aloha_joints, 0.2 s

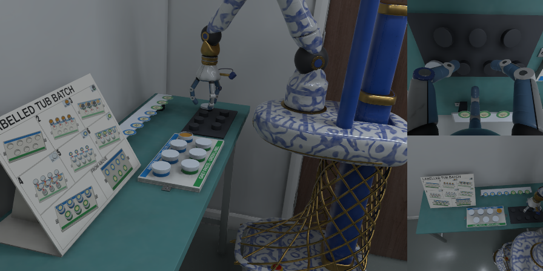R joints -22 24 -32 127 24 34 -84, 414 -33 74, 0 1 -100, 55 84 1, 65, tips 0 -41 146, 35 21 146, -35 20 146. Torso joints 500. Base. Camera 192 1422 578, 14 -91 -40, -98 -18 6
[-0.387, 0.420, -0.556, 2.224, 0.413, 0.595, -1.468, 0.46, 0.000, -0.041, 0.146, 0.035, 0.021, 0.146, -0.035, 0.020, 0.146, 0.500, 0.000, 0.000, 0.000]

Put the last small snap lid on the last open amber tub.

[-0.244, 0.455, -0.546, 2.171, 0.416, 0.614, -1.592, 0.46, 0.000, -0.040, 0.146, 0.035, 0.020, 0.146, -0.036, 0.020, 0.146, 0.501, 0.000, 0.000, 0.000]
